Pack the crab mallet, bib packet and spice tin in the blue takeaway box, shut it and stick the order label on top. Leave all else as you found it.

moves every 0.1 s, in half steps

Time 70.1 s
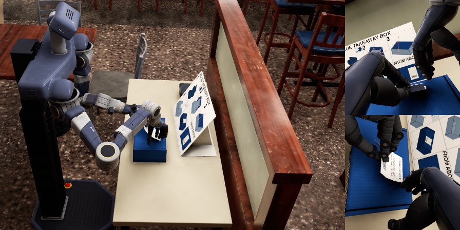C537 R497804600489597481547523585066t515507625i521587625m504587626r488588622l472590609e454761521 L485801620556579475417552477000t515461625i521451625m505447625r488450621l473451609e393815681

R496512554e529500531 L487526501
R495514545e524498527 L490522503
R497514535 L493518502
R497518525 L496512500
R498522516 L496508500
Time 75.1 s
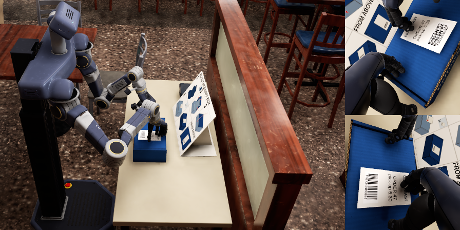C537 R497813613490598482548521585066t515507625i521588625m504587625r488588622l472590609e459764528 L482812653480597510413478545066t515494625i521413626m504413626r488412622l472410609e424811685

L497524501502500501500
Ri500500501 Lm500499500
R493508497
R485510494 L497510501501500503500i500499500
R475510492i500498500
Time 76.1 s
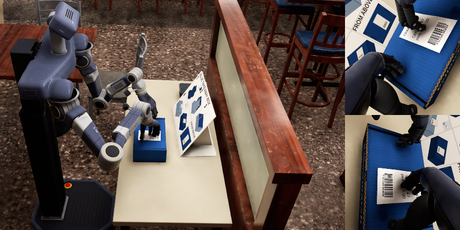C537 R487812611491598483549519585069t515506625i520588625m503592625r488588622l472590609e455765524 L482813653482598510413479545065t515494625i521414625m504413625r488412622l472410609e422811685

R456514498m502496502 Li499497500
R456514498m502496501 Li499496501m500497501
R458512497m502497501
R463512496m502498501 Lm500497501
R474510496 Li499495500m500497501
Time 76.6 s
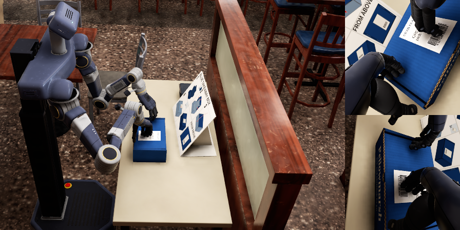C537 R478813611491598482548520585065t515506625i520588625m505586626r488588622l472590609e453767522 L482813653482598510413479545065t515494625i521414625m504413625r488412622l472410609e422812685

R484510498m501500501
R498510499i501500500
R513510499m500501501
R528508500m500503501 Li500494500
R541508499 Li500495500
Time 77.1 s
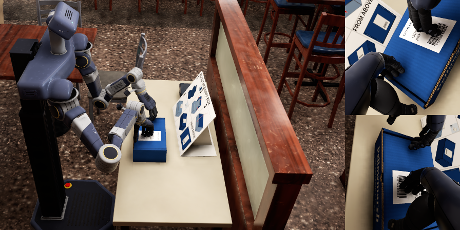C537 R481813612490598482547521586062t515506625i522585625m506583625r488588622l472590609e454767523 L482813653482598510413479545066t515494625i521413625m504412625r488412622l472410609e422811685

R545506501m499506501 Lm501498501
R548506499496502500500i499503500m498507501e518488514
R547506501i499504500m498508500e518486514
R545506501m498509500 Lm501498501
R543508500i499505500
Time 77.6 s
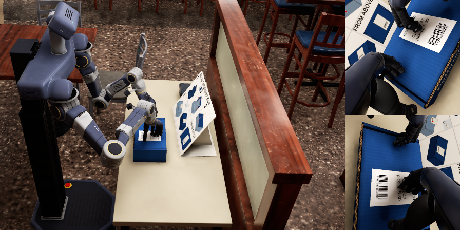C537 R492813612490598481547521585064t515507625i522585625m504586625r488588622l472590609e458764527 L482813653482598510413479545066t515494625i521413626m504412625r488412622l472410609e422811685

R539508500m499508501 Lm501499501
R530508499i499506500
R516508498
R505500498i499506500m499507501 L498504499i500495499
R503486497 L498490499
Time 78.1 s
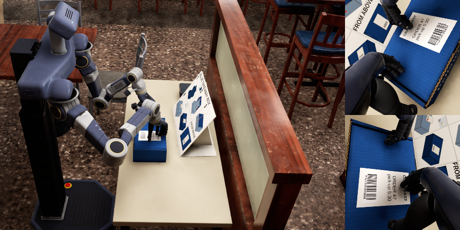C537 R497812612490598481548522585069t515507625i521590625m503591626r488588622l472590609e460764529 L482812653481598510413479545068t515494625i521410625m504412626r488412622l472410609e422811685

R497464490498502499500 L499468504
R488440476501506498500i500498500m500498500e492470476 L499440513499500497500i500502501m500501500e550476526
R479436451503512497500i500496500m501495500e472472452 L498430532497500492500i500504501m499501499e545470554
R469452421507520494500m501494500e437492430 L500438556494500489500m499501499e524474563
R464468406507522492500e412508422 L501454558494500489500e506484550
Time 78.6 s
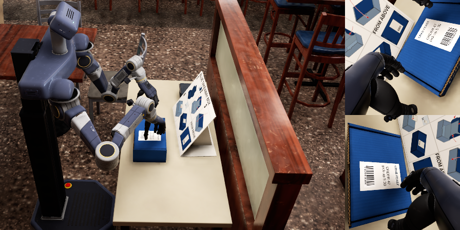C537 R493799599491599486558517580067t515506625i520588625m504588626r488588622l472590609e453759519 L483798662486599507412485545067t515494625i521412626m504412625r488412622l472410609e431806694

R463476404507522494500e403512430 L502470544495500491500e500492528
R470480417506520496500e414510447 L501484524498500495500e497498512
R481486445503514497500e440506468 L501496509499500497500
R489492472503506499500
R495498490500502500500
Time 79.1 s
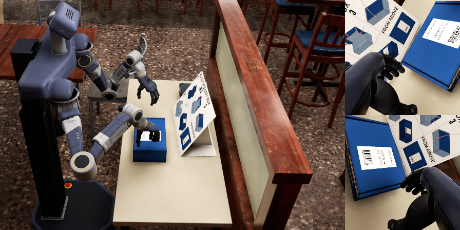C537 R488795583494599491568511572066t515506625i520588625m504587626r488588622l472590609e433762506 L484795666490599505412489546066t515494625i521412626m504412625r488412622l472410609e431805698

hold
hold
hold
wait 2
R499500504
hold
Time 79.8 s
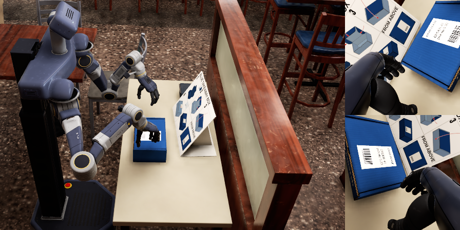C537 R488795583493599491568511572066t515506625i520588625m504587626r488588622l472590609e433762506 L484795666490599505412489546066t515494625i521412626m504412625r488412622l472410609e431805698

hold
hold
hold
hold
hold
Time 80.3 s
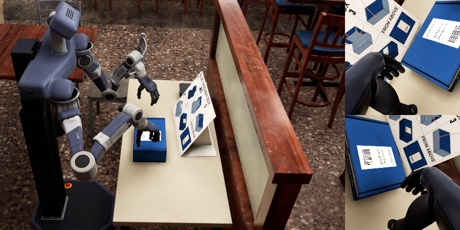C537 R488795583493599491568511572066t515506625i520588625m504587626r488588622l472590609e433762506 L484795666490599505412489546066t515494625i521412626m504412625r488412622l472410609e431805698

hold
hold
